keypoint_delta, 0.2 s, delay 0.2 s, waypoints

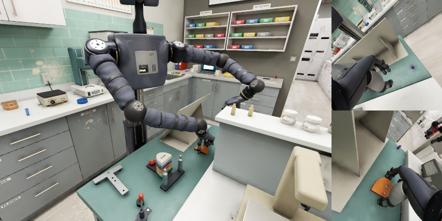R 219 551 739, 0 100 0, 64 0 76, 70, tips 15 4 124, 24 89 126, 6 89 126, -10 40 66, -21 39 60. L 404 396 872, 0 100 -1, 86 0 -51, 23, tips 15 -28 124, 24 -66 126, 6 -66 125, -10 -40 66, -21 -39 59. Base. Camera 566, 0 39 92, 100 -1 0

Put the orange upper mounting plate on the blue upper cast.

R499503500499501497506500503t500500500i500500500m500500500r500500500l500500500 L500500500496501502504501497t500501500m500500500r499500500l500500499
